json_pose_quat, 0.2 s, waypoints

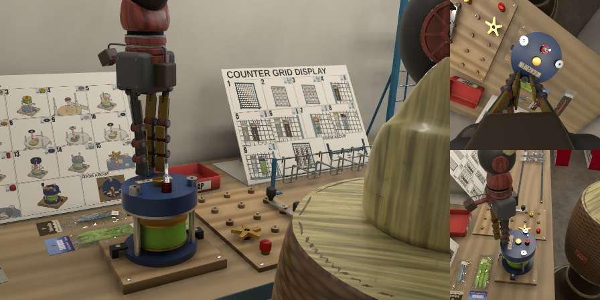R 468 -148 156, 0 0 -100, 10 99 0, 23. Camera 84 472 385, 36 -89 -28, -93 -38 2
{"arm": {"position": [0.468, -0.148, 0.156], "rotation": [0.000, 0.051, 0.999, 0.000], "gripper": 0.023}}

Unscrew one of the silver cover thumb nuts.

{"arm": {"position": [0.468, -0.148, 0.153], "rotation": [0.002, 0.051, 0.999, -0.001]}}
